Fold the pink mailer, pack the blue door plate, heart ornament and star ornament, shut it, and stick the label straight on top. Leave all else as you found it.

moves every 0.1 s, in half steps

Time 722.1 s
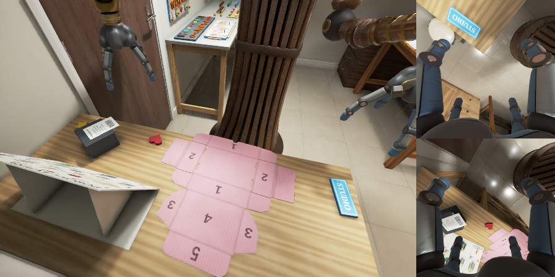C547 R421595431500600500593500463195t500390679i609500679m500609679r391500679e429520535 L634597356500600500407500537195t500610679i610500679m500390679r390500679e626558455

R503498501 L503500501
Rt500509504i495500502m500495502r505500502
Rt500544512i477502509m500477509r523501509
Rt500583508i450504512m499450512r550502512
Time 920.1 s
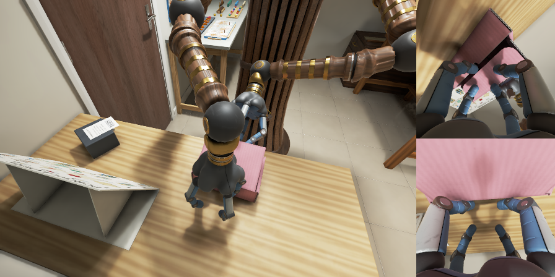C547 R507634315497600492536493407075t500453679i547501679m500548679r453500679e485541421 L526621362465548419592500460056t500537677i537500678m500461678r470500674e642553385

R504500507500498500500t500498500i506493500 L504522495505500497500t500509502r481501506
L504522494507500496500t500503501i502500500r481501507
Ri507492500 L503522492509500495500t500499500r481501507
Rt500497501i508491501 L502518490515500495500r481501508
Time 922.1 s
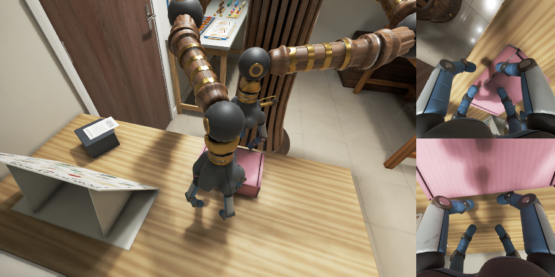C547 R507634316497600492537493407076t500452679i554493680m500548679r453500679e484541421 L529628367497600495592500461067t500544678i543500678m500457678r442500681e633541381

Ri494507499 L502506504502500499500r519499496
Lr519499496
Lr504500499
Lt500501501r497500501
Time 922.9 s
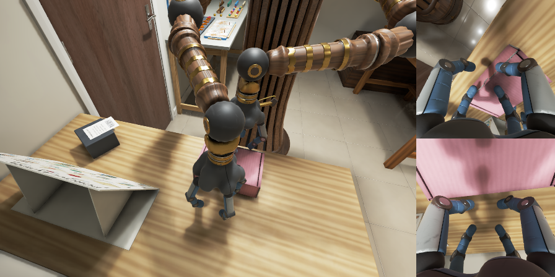C547 R507634316497600492537493407076t500452679i548500679m500548679r453500679e484541421 L529628367499600495592499460069t500544678i545500679m500455679r456500678e632541381

hold
hold
R499484494t500503500i497500500m500498500r503500500 L505484515t500498500i497500500m500502500r502500500e508494498
R495468487t500508500i491500500m500492500r508500500 L511464526502498504500t500491500i492500500m500508500r507500500e515484495
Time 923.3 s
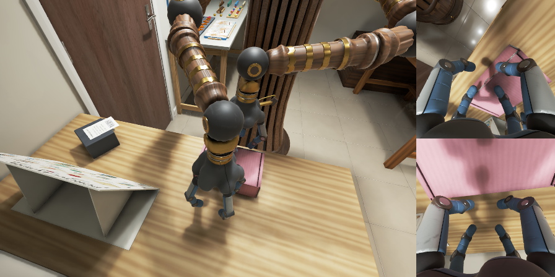C547 R506633315497600492537493407075t500453679i548500679m500548679r453500679e484541421 L529627368499600495592499460069t500545680i544500679m500456679r456500678e633540381

R487452493t500512500i488500500m500489500r512500500 L515462517502488504500t500486499i488500500m500512500r511500500
R477444507t500512500i487500500m500489500r512500500 L517474503505476504500t500488499i488500500m500512500r511500500
R458438524t500512500i487500500m500488500r512500500 L517482489506470504500t500494500i495500500m500505500r505500500
R443434533t500512500i487500500m500488500r512500500 L520486483506468504500i495500500m500505500r504500500
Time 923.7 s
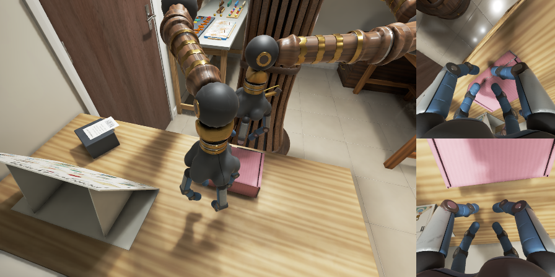C547 R501622316497600491537493408048t500467679i534500679m500535679r466500679e478535423 L532621369496600498597503475043t500530679i532500679m500468679r467500679e638539380

R435442544498502501500t500505500i494500500m500488500r505500500e427476537 L522488482506466504500t500499500i497500499m500503499r502500500
R434456556496504502500t500505500i494500500m500495500r506500500e422480544 L526488480506466504500t500494497i490500496m500510496r509500496
R433466570496504505500t500501500i497500499m500499499r502500499 L529488478505466504500t500499500i499500500m500501500r500501500
R431474580494504505500t500506497i490500495m500494496r509500496 L531488477505466504500t500501501r500500501e532506502
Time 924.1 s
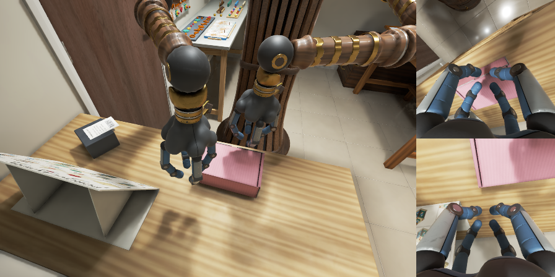C547 R488612325495599489536491407032t500475679i526500680m500526679r474500679e458531435 L536619365494600501600506497034t500527677i526500677m500473677r472500677e645541380

R429480585492504506500t500501500i498500500m500498500r502500500 L531490477506466504500r498500502e530506502
R430482587492504506500t500503498i495500498m500495498r505500498 L532492475506466504500e529508503
R431486589488508508500t500507497i490500495m500490495r510500495 L533494472505468504500t500501500e530510505
R431490589485510510500t500511494i484500491m500484492r516500491 L535494471505468504500e532510506
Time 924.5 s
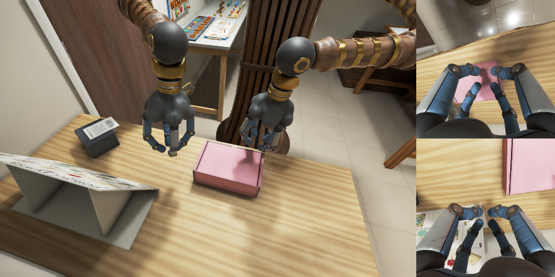C547 R471608346488597480532485407020t500480676i518500676m500520676r481500676e438530456 L544617359490599503596509526039t500529679i529500679m500471679r470500679e653542381

R432492591480512514500t500507497i489500494m500489495r511500494 L536492473506466504500e528510506
R433494593477512516500t500492504i512500506m500509506r490500506 L536492470506468504500e528510506
R434496592477514516500 L540496455505480504500e528508506
R434496590477514516500m500510505 L543498442504492507500e525504505
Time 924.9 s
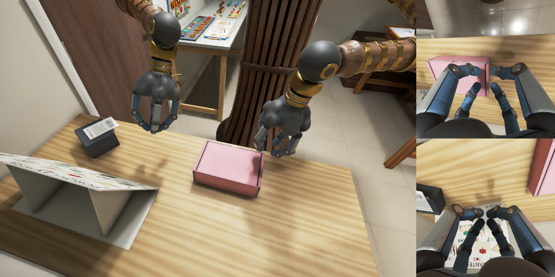C547 R455607365475591466526472407021t500478677i519500677m500519677r481500677e425532482 L551616351486599505588510547039t500530679i529500679m500471679r470500679e660544382

R434496590478514518500 L547498429502498508500e522500504
R434496590478514518500 L549500424501500506500
R434496590477512516500r499500500 L549500424500500504500
R434496590479512515500e493524618 L543500431500500504500
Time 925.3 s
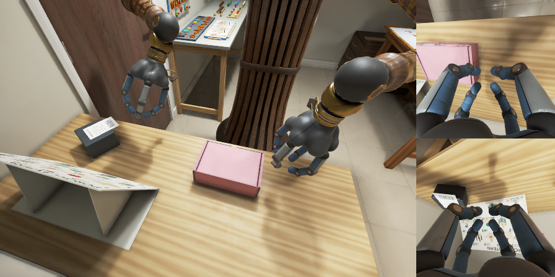C547 R439606384460579454521459411028t500476678i524500679m500524679r477500679e420536509 L561616335481598506587514548039t500530679i529500679m500471679r470500679e665544383

R434496590480512514500e499518617 L527498460
R433498588480512514500e508522617 L512498487
R431498589479512515500e518526619 L503498501498500501500
R437496584480512514500e523526612
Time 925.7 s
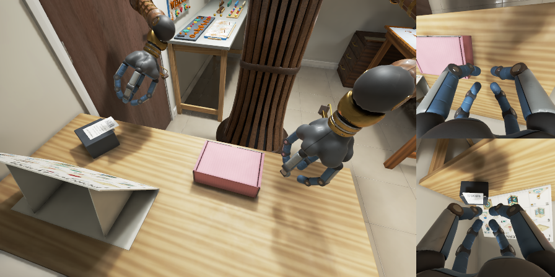C547 R423605403448566446519448417028t500476678i524500679m500524679r477500679e422540536 L564616329480598506587515547039t500530679i529500679m500471679r470500679e665544383

R464496552488506508500e517516565
R491498518e506506517
Re498500492
hold
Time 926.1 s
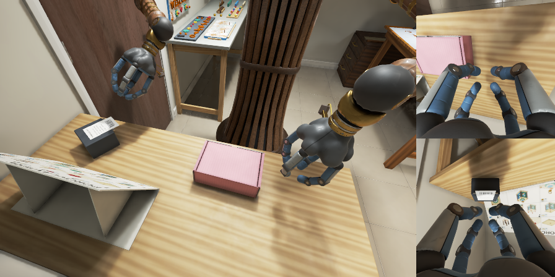C547 R419604410444562444519444419028t500476678i524500679m500524679r477500679e424542546 L564616329480598506587515548039t500530679i529500679m500471679r470500679e666544383

hold
hold
L500496504
L500496504
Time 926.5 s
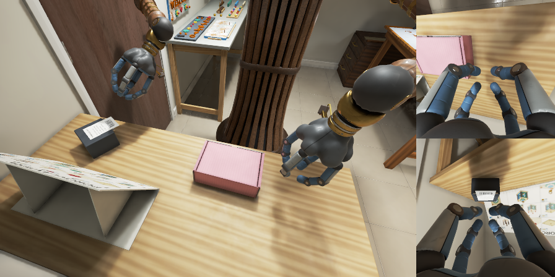C547 R418604410444562444519444419028t500476678i524500679m500524679r477500679e424542546 L564616329480598506587515547039t500530679i529500679m500471679r470500679e665544383

L502496504
hold
hold
R499530498493502508500
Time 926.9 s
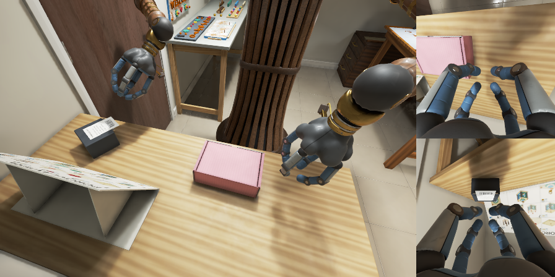C547 R418604409444562444519444419028t500476678i524500679m500524679r477500679e424542546 L564615330480598506587515547039t500530679i529500679m500471679r470500679e666544383

R495562494487502514500
R495576491485500514500e532582502
R493572490486500516500
R489566488486500516500
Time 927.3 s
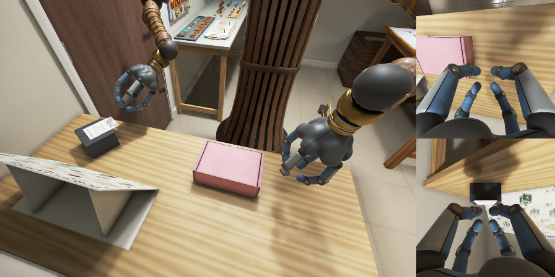C547 R416619407438550440524439425028t500476678i524500679m500524679r476500679e430558547 L564615330480598506587515547039t500530679i529500679m500471679r470500679e666544383

R485558483487500514500
R483542480489500510500
R479526477
R479514477e496506471
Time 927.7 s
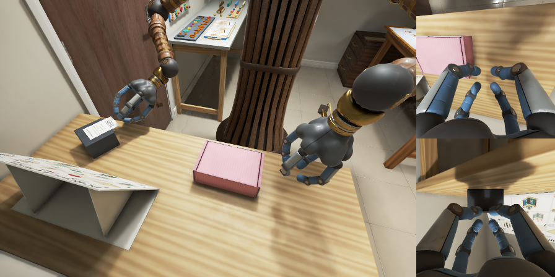C547 R412628403434541436528435429028t500476678i524500679m500524679r476500679e436568544 L564615330480598506587515548039t500530679i529500679m500471679r470500679e666544383

R478506480e492498471
R479500481e492496475
R483498484t500502500i498500500m500497500r502500500e494498476
R489496488t500504500i495500500m500495500r505500500e495498482
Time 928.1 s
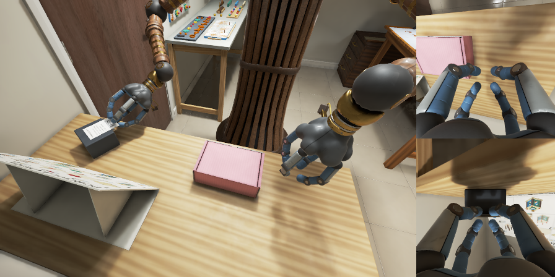C547 R407629398434541436528435429027t500476678i524500679m500523679r477500679e434568540 L564615330480598506587515547039t500530679i529500679m500471679r470500679e666544383

R494496492e497500486
R498496496t500504500i495500500m500495500r505500500e497500490
Rt500504500i495500500m500495500r505500500e498500492
Rt500504500i495500500m500495500r505500500
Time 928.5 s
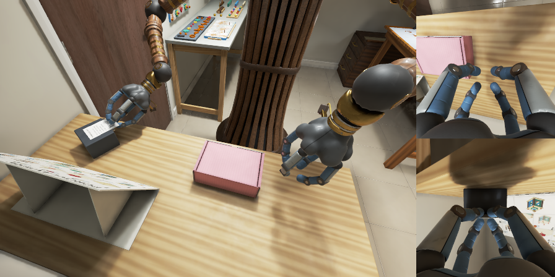C547 R406629396435541436529435429016t500482679i518500679m500517679r482500679e434568539 L564616330480598506587515547039t500530679i529500679m500471679r470500679e666544383

Rt500504501i495500500m500494500r505500500
Rt500504501i494500500m500494500r505500500
Rt500505500i494500500m500494500r506500500
R501498502t500503498i495500497m500495497r505500497
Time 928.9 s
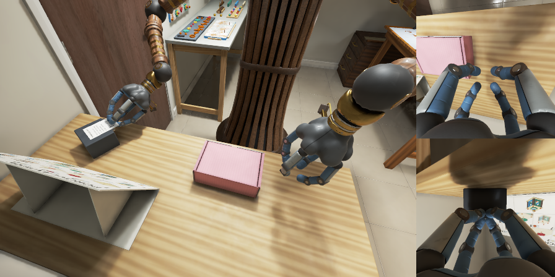C547 R406629396435541436529435429008t500486680i514500681m500513681r486500680e434567539 L564615330480598506587515547039t500530679i529500679m500471679r470500679e666544383

Rt500508494i487500491m501487491r513500491
Rt500513492i479500486m501479486r521500486
Rt500514491i477500485m501477485r522499485
R502502504500500500500i479500486
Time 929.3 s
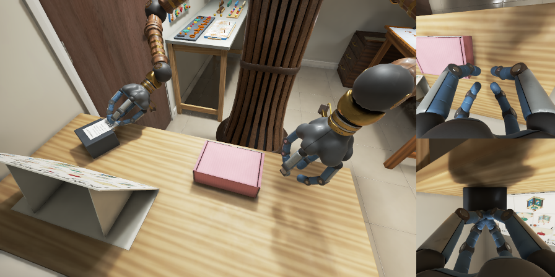C547 R406629396434540436529435430003t500490677i511500678m499512679r488501678e434568539 L564615330480598506587515548039t500530679i529500679m500471679r470500679e666544383

Rt500511493
hold
hold
hold
R505494504
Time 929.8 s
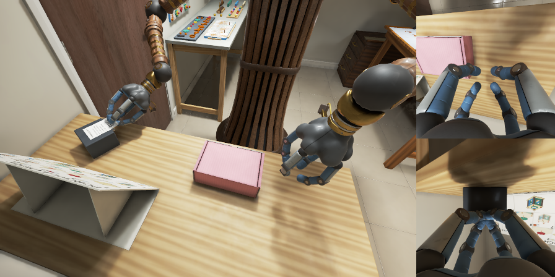C547 R406629396434539436529435430002t500490677i511501678m499512679r488501678e434568539 L564615330480598506587515548039t500530679i529500679m500471679r470500679e665544383

R505484506
R509478509
R511472512
R510470511t500506496i487500492m500486491r513500492
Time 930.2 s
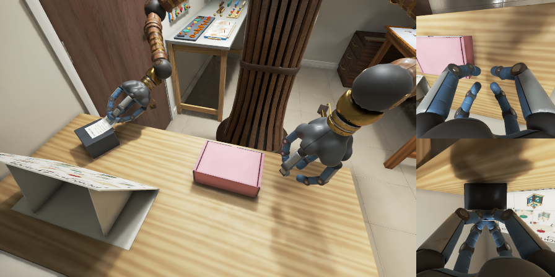C547 R406626397434540436529435430001t500490677i510500677m500511678r489500677e433566541 L564616330480598506587515547039t500530679i529500679m500471679r470500679e666544383

R512468510
R515466512e491482505
R518462518m500486492e490480507
R523456524e493480513
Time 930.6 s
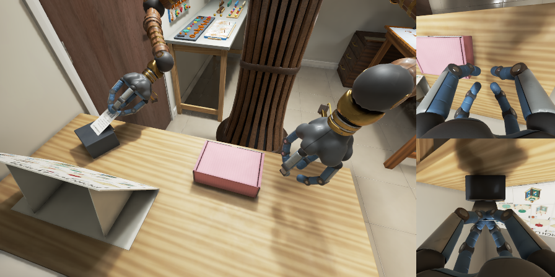C547 R409618400435541436529435429002t500489677i510500677m500511678r489500678e431562543 L564616330480598506587515547039t500530679i529500679m500471679r470500679e666544383

R529452526t500508496i486500491m500485491r515501491
R536458522500498500500
R543470514501496502500t500509495i484500490m500483489r517501490
R553482493499492503500t500510494i481500488m500481488r519501488
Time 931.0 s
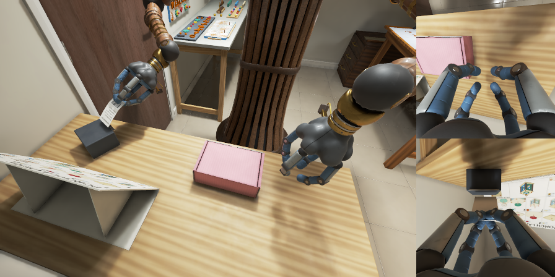C547 R417609405436541435530436430002t500489677i511500677m500511678r489500678e431559547 L564615330480598506587515547039t500530679i529500679m500471679r470500679e666544383

R561492478498490501500t500509495i483500490m500483490r517500490e497508472
R566498471500488500500t500507496i486500491m499485491r515501491
R568500470500488500500i487499492m499486492r514501492
R572500470500488500500
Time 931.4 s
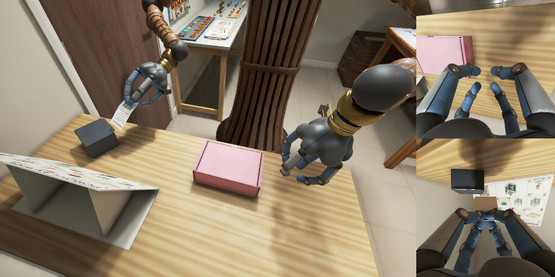C547 R430609398441540430536435433002t500489677i511500677m500511678r489500678e431561542 L564616329480598506587515548039t500530679i529500679m500471679r470500679e665544383

R574498469500488500500m500485491r514500492e501516457
R578498467500486500500e500514451
R581498465500486500500e502518447
R585500464500488500500e505522444
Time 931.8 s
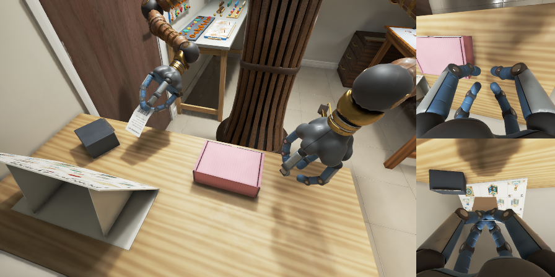C547 R447609391448541425542436436002t500489677i511500678m500511678r489500678e431565533 L564616330480598506587515547039t500530679i529500679m500471679r470500679e666544383

R586498463498488501500e508524437
R590498461498488501500e512528436
R591498458500486500500e515528432
R595498456500486500500e519526427
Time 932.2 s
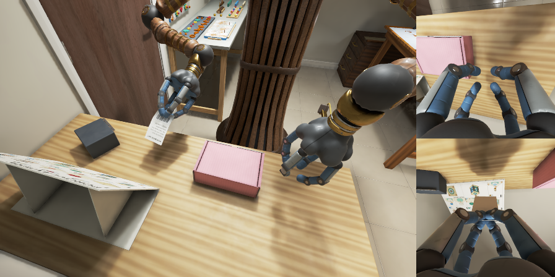C547 R464609383454540421547435440002t500489677i511500678m500511678r489500678e433570519 L564615330480598506587515547039t500530679i529500679m500471679r470500679e665544383

R596500455500488500500e524528423
R598500455499488498500e529528420
R600500454500488500500e531528419
R600498454498488501500e537526418
